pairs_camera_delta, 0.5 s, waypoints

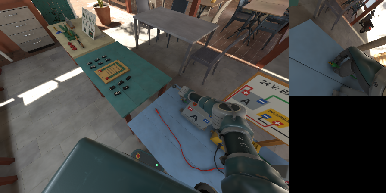R 359 31 869, 5 64 77, 75 -53 39, 10, tips 14 31 125, 24 55 126, 7 57 125, -9 40 61, -21 40 55. Base. Head 22 57. Camera 1522, 0 -55 -84

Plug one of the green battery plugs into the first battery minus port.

position x=-28 y=-21 z=+15 grip=-10 thumb thumb_x=+2 thumb_y=+15 thumb_z=-5 index index_x=-2 index_y=-8 index_z=-3 middle middle_x=-1 middle_y=-6 middle_z=-2 ring ring_x=+0 ring_y=+0 ring_z=-3 little little_x=+0 little_y=+1 little_z=-3
